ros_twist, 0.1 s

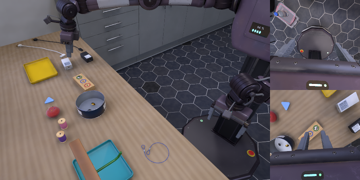R 597 -669 945, 15 -13 -98, -64 -76 0, 32. L 332 33 804, 0 0 -100, 0 -100 0, 110. Camera 878 123 1401, -49 -55 -68, -74 67 -2

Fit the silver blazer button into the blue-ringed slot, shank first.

right_twist: {linear: {x: -0.001, y: 0.001, z: -0.084}, angular: {x: 0.00, y: 0.00, z: 0.00}}
right_gripper: {position: 0.032}
left_twist: {linear: {x: 0.000, y: -0.002, z: -0.082}, angular: {x: 0.00, y: 0.00, z: 0.00}}
left_gripper: {position: 0.110}
